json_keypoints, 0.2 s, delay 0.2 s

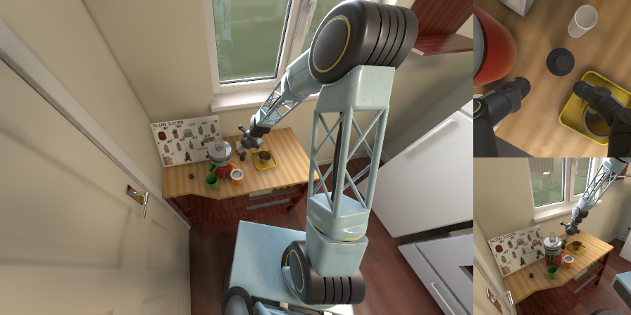R 636 272 162, 21 25 -95, 79 -62 1, 54, tips 0 -40 176, 30 125 156, 0 37 178, -30 125 156. Camera 13 216 919, 59 10 -80, 17 -99 0
{"arm": {"points": [610.8, 242.1, 275.6, 607.0, 294.4, 161.6, 664.9, 248.9, 162.5], "thumb": [0.0, -39.6, 176.1], "index": [30.3, 125.2, 156.4], "middle": [0.0, 37.3, 178.0], "ring": [-30.3, 125.1, 156.5]}}

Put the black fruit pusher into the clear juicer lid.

{"arm": {"points": [640.1, 254.7, 252.4, 637.1, 307.5, 138.4, 695.2, 261.6, 139.7], "thumb": [0.0, -40.0, 176.2], "index": [30.3, 125.4, 156.9], "middle": [0.0, 37.1, 177.7], "ring": [-30.3, 125.7, 156.6]}}
